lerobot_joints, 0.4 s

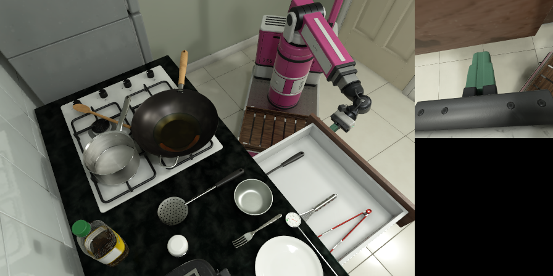R joints -30 81 18 29 -61 -72 91, 553 180 734, 61 -61 -50, -71 -71 0, 0. Camera 1390 -156 1774, -54 -17 -82, -24 97 -4
{"j1.pos": -30.2, "j2.pos": 80.8, "j3.pos": 17.5, "j4.pos": 29.4, "j5.pos": -61.1, "j6.pos": -72.5, "j7.pos": 90.7, "grip.pos": 0}

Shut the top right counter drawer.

{"j1.pos": -27.4, "j2.pos": 80.9, "j3.pos": 21.8, "j4.pos": 33.6, "j5.pos": -61.1, "j6.pos": -70.1, "j7.pos": 89.2, "grip.pos": 0}
